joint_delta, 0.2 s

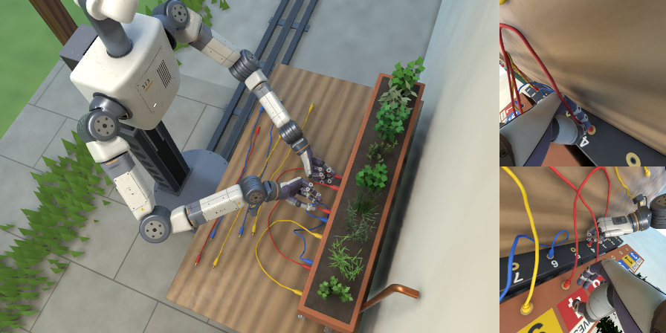R joints 41 30 -53 90 26 -35 -86, 703 -112 173, 98 -9 -16, -1 84 -54, 26, tips 15 26 124, 24 67 125, 6 68 125, -10 40 66, -21 39 60. L joints 35 17 -53 66 14 -18 -87, 711 71 38, 98 10 -16, 0 84 55, 0, tips 12 -45 123, 22 -46 123, 7 -61 127, -10 -42 56, -22 -42 51. Torso joints 779. Base. Camera 800 -553 1422, -26 35 -90, 91 40 -10

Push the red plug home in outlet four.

R502497499495501501499499t500499500i499501500m500500500r500500500l500500500 L507499502484502507500501t507477489i499506497m498519491r500500500l500500500 B500500500
